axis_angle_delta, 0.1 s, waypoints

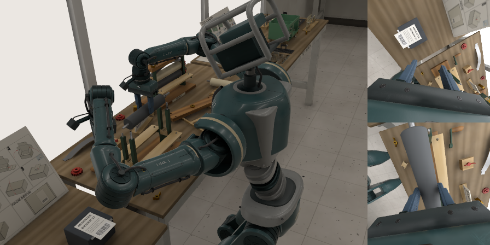R 465 -20 270, 0 -1 -100, 100 1 0, 45. L 395 318 307, 24 0 -97, 75 -64 19, 58. Base. Camera -367 1016 986, 46 -72 -51, -86 -51 -5

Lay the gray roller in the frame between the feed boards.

right position: 0.6 -0.6 -5.9; rotation: -0.07 -0.66 -0.75 0.5; gripper: 3.5
left position: 0.0 0.1 0.0
base: 0.0 0.0 0.0
